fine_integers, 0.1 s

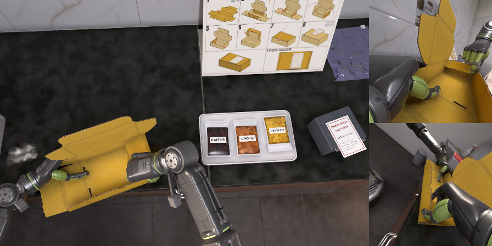R 550 -49 902, -1 5 -100, -14 99 5, 14, tips 22 26 123, 16 66 124, 6 43 67, -10 41 60, -22 40 54. L 581 138 868, 16 -86 -49, -87 11 -48, 40, tips 24 -24 124, 19 -83 125, 4 -76 125, -13 -72 122, -27 -74 109. Base. Camera 404 -177 1842, 33 2 -94, 9 -100 1
54957,-4902,90201,2171,-31267,-779,1368,2185,2614,12336,1584,6630,12445,634,4334,6692,-1009,4055,5985,-2156,3976,5438,58118,13790,86814,13276,-20115,13040,4044,2431,-2436,12386,1855,-8321,12476,372,-7641,12531,-1267,-7169,12193,-2681,-7425,10928,0,0,0

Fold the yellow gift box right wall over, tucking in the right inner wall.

55392,-5125,89593,2211,-31335,-408,0,1624,3529,12145,1663,5817,12239,633,4436,6578,-1010,4140,5832,-2157,4076,5238,57714,13279,85901,13067,-20270,12863,4574,1465,-1588,12479,2051,-7723,12536,369,-7580,12527,-1269,-7235,12193,-2755,-7417,10920,5,-5,-1
